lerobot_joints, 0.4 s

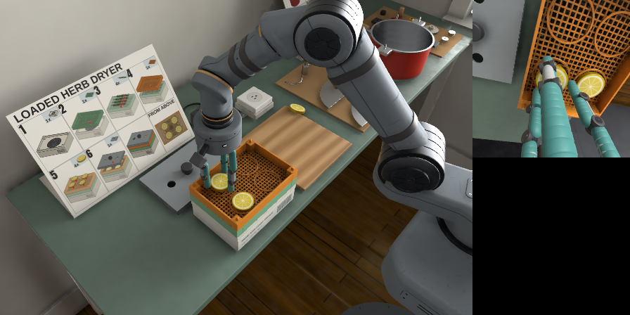R joints -16 -7 33 102 -14 52 40, 555 196 130, 0 0 -100, -50 -87 0, 51. Torso joints 769. Base. Camera 104 610 888, 46 -48 -74, -72 -69 0
{"j1.pos": -16.4, "j2.pos": -7.5, "j3.pos": 33.4, "j4.pos": 102.1, "j5.pos": -14.0, "j6.pos": 51.9, "j7.pos": 40.2, "grip.pos": 40, "t1.pos": 769.0, "forward.pos": 0.0, "left.pos": 0.0, "turn_left.pos": 0.0}

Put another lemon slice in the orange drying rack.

{"j1.pos": -16.5, "j2.pos": -7.4, "j3.pos": 34.6, "j4.pos": 102.8, "j5.pos": -13.3, "j6.pos": 49.4, "j7.pos": 40.9, "grip.pos": 39, "t1.pos": 769.0, "forward.pos": -0.2, "left.pos": 0.0, "turn_left.pos": 0.0}
